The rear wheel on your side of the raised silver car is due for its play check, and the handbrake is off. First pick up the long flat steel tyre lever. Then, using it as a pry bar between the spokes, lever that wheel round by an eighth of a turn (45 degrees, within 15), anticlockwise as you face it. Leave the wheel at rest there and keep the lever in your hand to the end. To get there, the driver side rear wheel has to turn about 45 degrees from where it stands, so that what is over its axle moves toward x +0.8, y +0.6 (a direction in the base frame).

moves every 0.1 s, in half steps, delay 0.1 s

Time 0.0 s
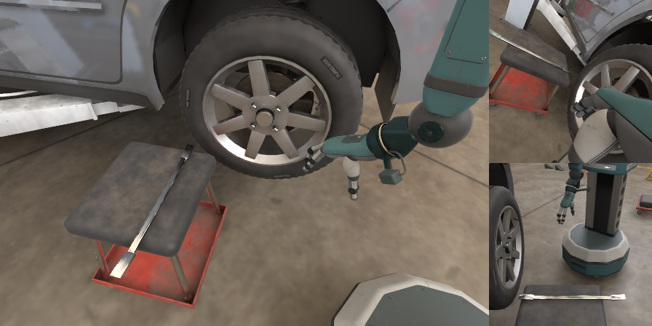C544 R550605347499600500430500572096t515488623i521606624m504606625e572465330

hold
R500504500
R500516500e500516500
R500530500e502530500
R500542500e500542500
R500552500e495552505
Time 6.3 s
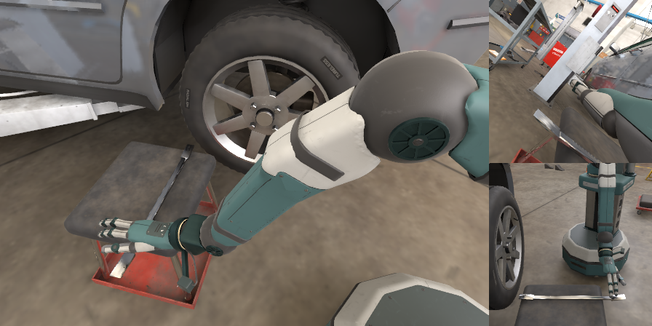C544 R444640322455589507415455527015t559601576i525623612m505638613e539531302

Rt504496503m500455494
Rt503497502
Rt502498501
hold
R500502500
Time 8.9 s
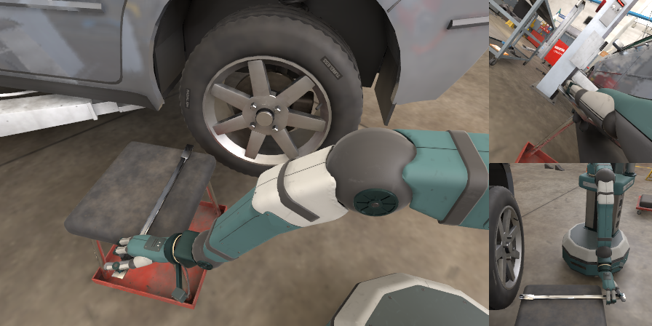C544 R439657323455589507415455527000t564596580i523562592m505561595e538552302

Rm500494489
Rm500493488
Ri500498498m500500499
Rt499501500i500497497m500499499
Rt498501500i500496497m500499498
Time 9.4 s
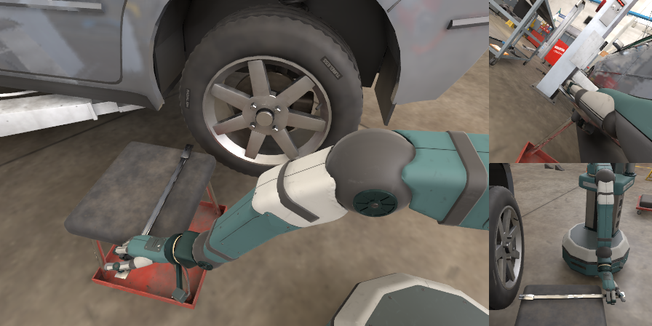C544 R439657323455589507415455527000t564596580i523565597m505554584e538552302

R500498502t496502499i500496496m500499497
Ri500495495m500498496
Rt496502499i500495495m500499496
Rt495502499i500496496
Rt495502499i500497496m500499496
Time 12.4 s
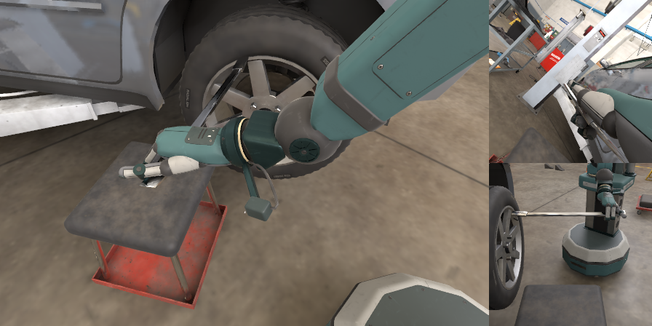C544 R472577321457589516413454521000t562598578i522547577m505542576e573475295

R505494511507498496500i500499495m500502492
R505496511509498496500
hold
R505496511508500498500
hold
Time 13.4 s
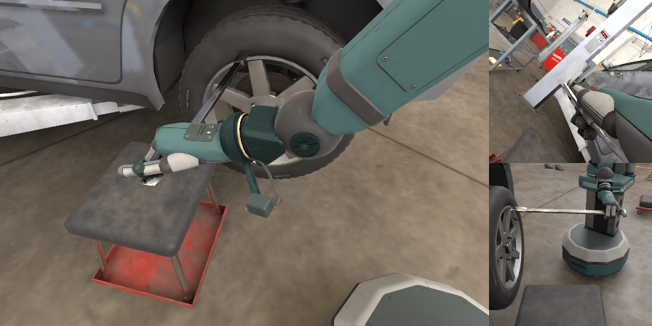C544 R472576321458589517413455519000t562598578i522546576m505542575e574474295

R505496511508502498500
R505496513
R506496517
R506496519
hold
hold
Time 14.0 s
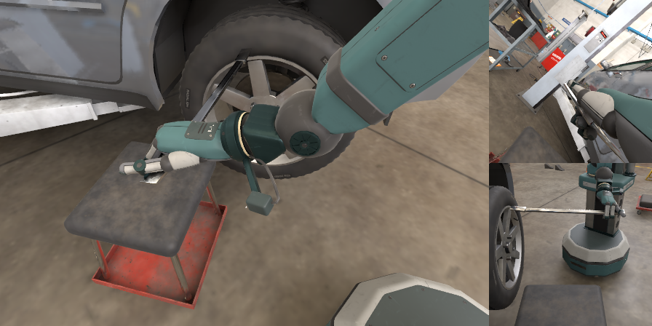C544 R473576322458589518413455519000t562598578i522546576m505542575e574474295

hold
R501498522507502496500
R497502533509504496500
R491504543511504495500
R490506547512504497500i501499495
R489506552512506497500m500502492
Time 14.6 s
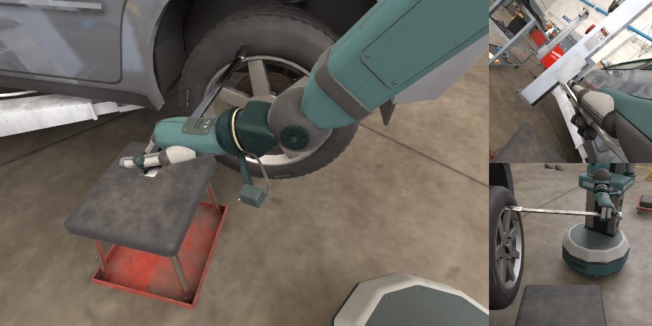C544 R471577327459589521413455519000t562598578i522546576m505542575e573475296

R491506553511506495500
R491504551511506495500
R493504551509506496500
R498506554507508496500
R500504557505510497500
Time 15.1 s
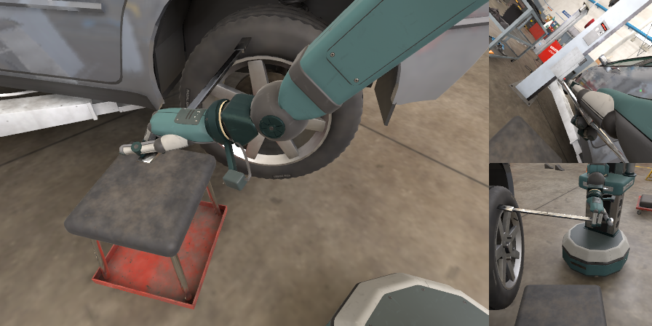C544 R467580337461589525413456521000t563598578i522545575m505541574e569480301

R508504562500512492500i500500495
R514508552495512485500i500500495m500502494
R518508543494512481500m500500496
R523508540493510479500i500500496m500500496
R524506536491510477500i500500496m500500496
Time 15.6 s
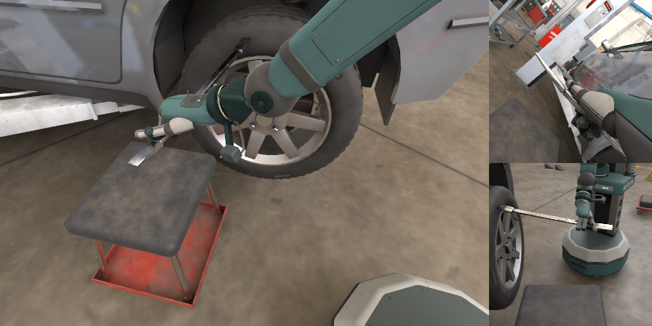C544 R470583352472593524411466529000t564597579i522544571m505542566e568481306

R528506533490510475500i500500496m500501496
R530502534490512475500i500500496m500501496
R531502536490512475500i500500496m500501496e509508514
R531500536490510475500i500500496m500501496e511512514
R534498533492508473500i500500496
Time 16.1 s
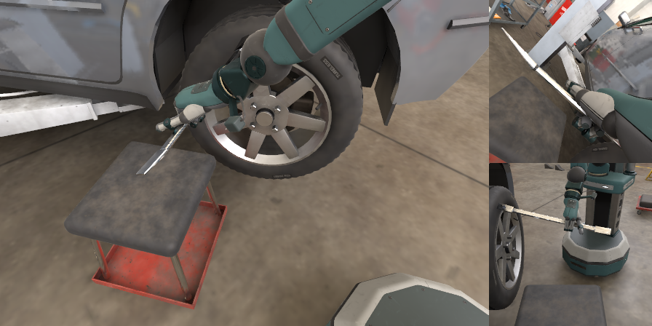C544 R479586361494598517408488536000t565596580i522542567m505542562e569481310

R532488534492508475500i500500496m500501496
R532490534492506473500i500500496
R532488532492506473500m500501496
R532486532492506475500i500500496
R528484533492506475500m500501497
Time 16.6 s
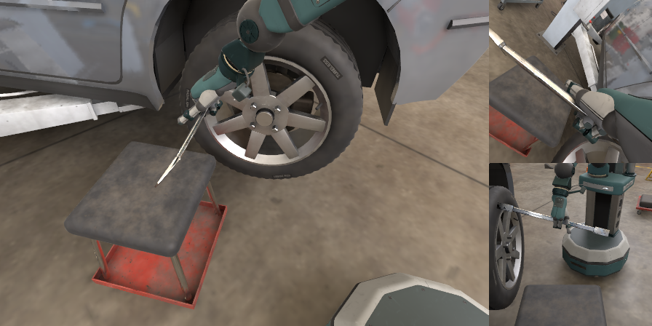C544 R489585370515598509408511538000t565596580i522540564m506542558e571484315

R526484533492504475500i500501496m500501497
R523482530493504477500m500501497
R523480528493504479500i500501496m500501497
R519480529493504479500m499501497
R516480527493504479500i500501496
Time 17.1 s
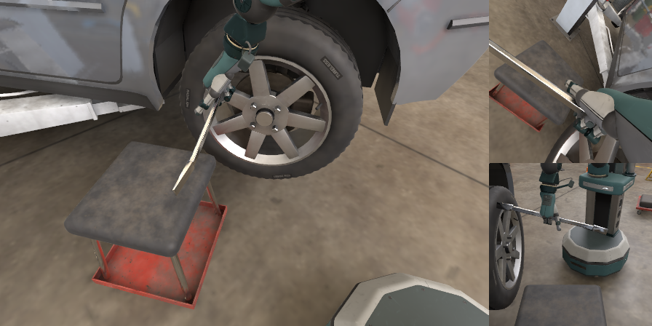C544 R497582378533594501411531535000t565596579i522540561m506542556e570488320

R514482526494502481500m500502498
R513482524494502483500m500502498
R511482522495502485500i500501497
R511484520495502485500m500502498
R510486518497502486500m500502499
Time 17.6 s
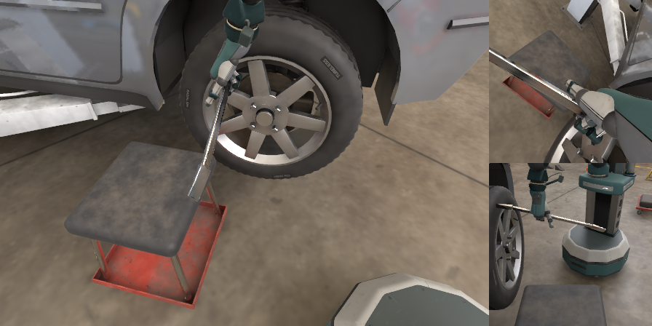C544 R502579385545589493416545531000t565596579i522541559m505544553e568494326

R509492514497502488500t498500500i500502498m500502499
R503506505500504492500t497501500
R497522495499504494500t496502499
R495528485499502496500t494503499i500501497
R496524480500502500500t494503499
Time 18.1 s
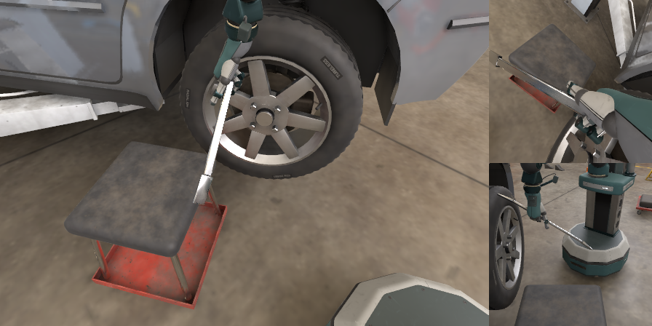C544 R503582387550586488419551530000t562597579i522543559m506543552e566500330

R502522471500500500500t495502499i500501497
R506524462500498500500t496501499
R517534455i500501498
R531546454500498500500
R544560459500500500500
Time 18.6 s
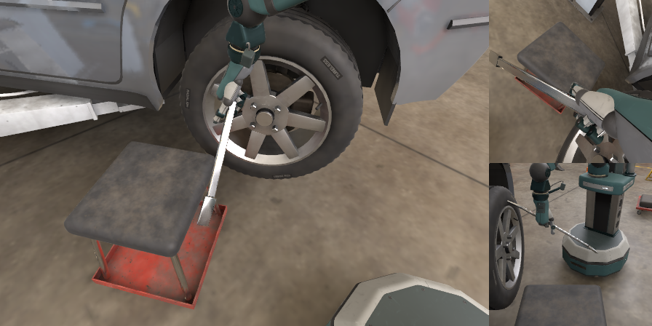C544 R506590378550586488419551529000t555600578i522545558m506543552e567497327

R555568463498502498500i501501497
R565572471498504498500
R569574477500506500500t499501500
R570574484500506500500i500501498
R571572486500506500500
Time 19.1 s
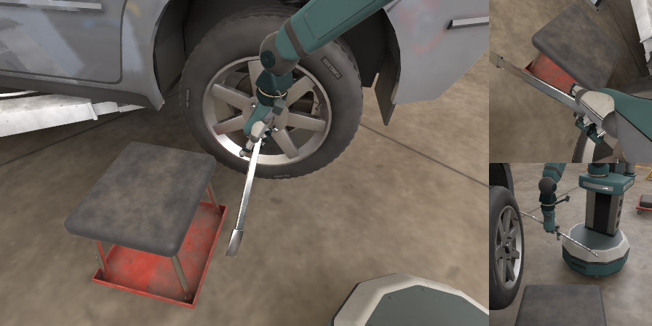C544 R523610371551585485421553531000t554600578i523545558m506543552e570493327

R569570489500506498500
R568564491
R558554495500504500500i500501497
R546542496
R532530497
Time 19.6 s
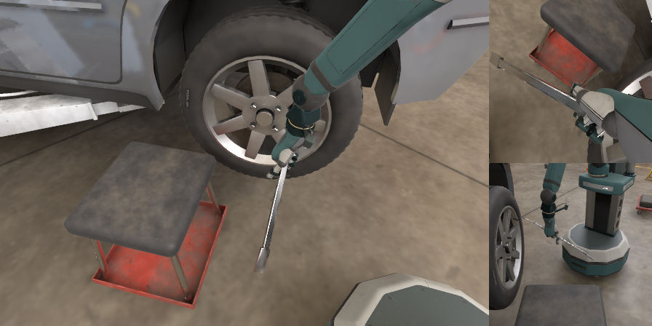C544 R540627369551584483423554534000t554600578i523546558m506543552e573496333

R520520496500500500500i500501498
R508506498
R502498498
R498496498
hold
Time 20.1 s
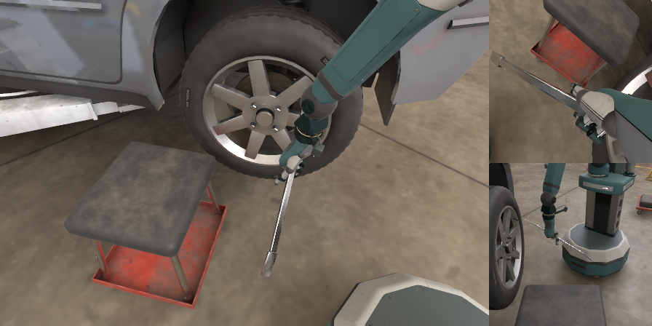C544 R544631369551584483423554534000t554600578i523546558m506543552e574498335

hold
R498496498498500502500
R495496495
R494496493
R493496489
R493496489
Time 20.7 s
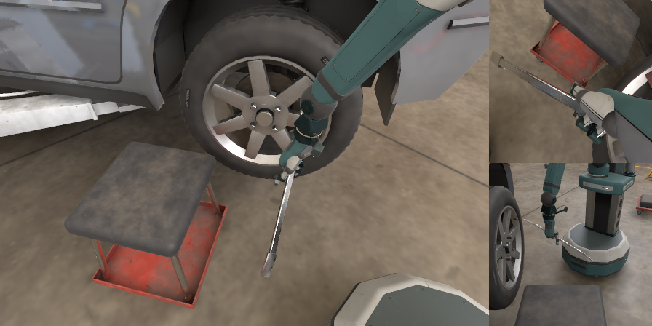C544 R544631369551584483423554534000t554601578i523546558m506543552e573498335

hold
hold
hold
R499504506
R503510516
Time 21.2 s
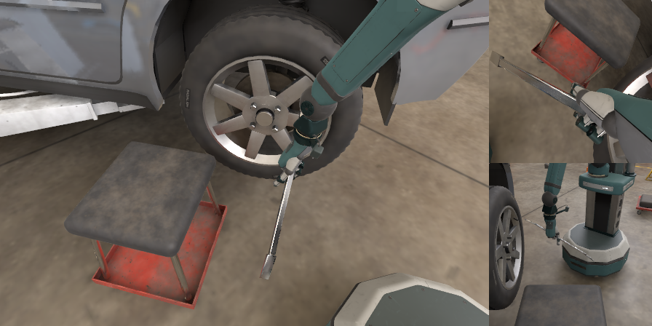C544 R544631368551584483423554534000t554601578i523546558m506543552e573497334

R508518529498500500500
R511522539
R510522545
R510518545
R510512547498502502500
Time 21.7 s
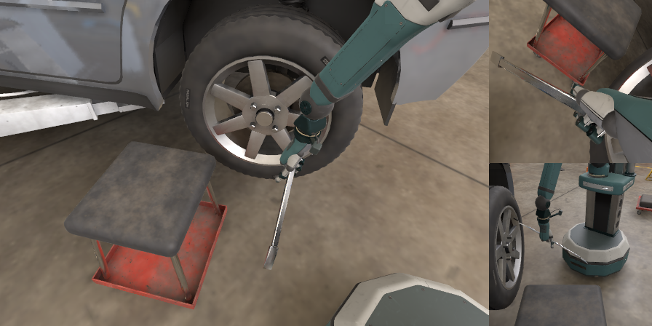C544 R547637377552584482423555534000t554601578i523546558m506543552e574504340

R510506547
R508500545498500502500
R505496542
R502488538498498502500
R499480533500496502500
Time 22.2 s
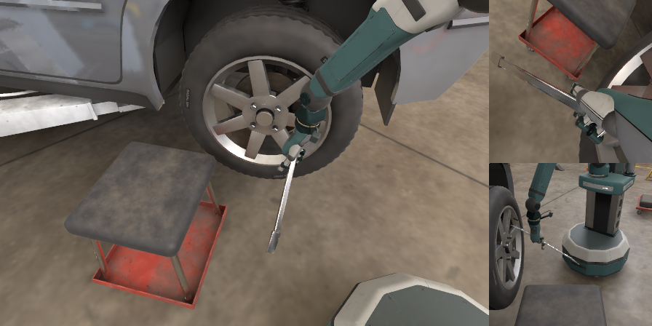C544 R549638389552583482424555534000t554601578i523546558m506543552e577510345

R495470522500494502500
R488464511500492502500
R485456505500492502500
R486452503500492502500t502499501i500501497
R489450505500492502500t504498502
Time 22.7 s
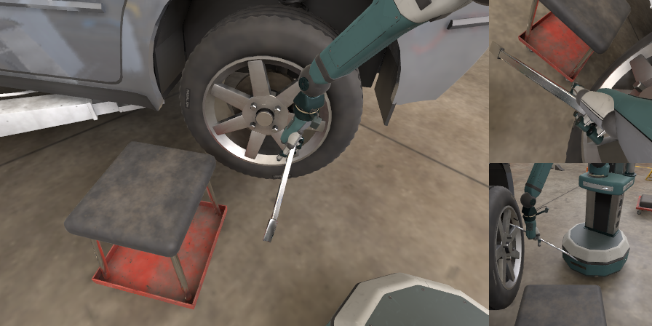C544 R548631394553583486422555530000t554601577i523547558m505544552e578508345

R491450506500492502500t507496502
R492448508500490502500t508495503
R492444508500488502500t507495504m500502499
R492444508500486502500
R490444510503484503500
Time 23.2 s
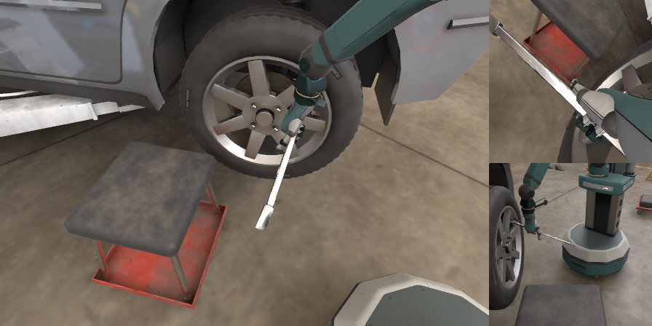C544 R547620394554583488421555526000t560601574i523546559m505544555e579501342

R490446512503482503500
R489446515505480503500t503494507
R485444518505480505500
R482444518507480505500
R480446521507480505500
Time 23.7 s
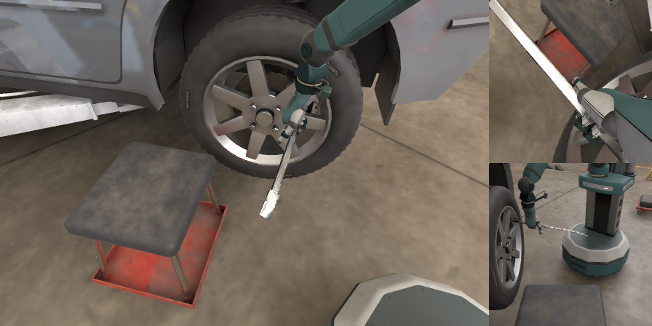C544 R547612394556582492420556519000t560603570i523546561m506543559e581497339

R476448522508478507500
R470450523508478507500
R466456524508480507500
R462462525508482507500
R462468523508482507500
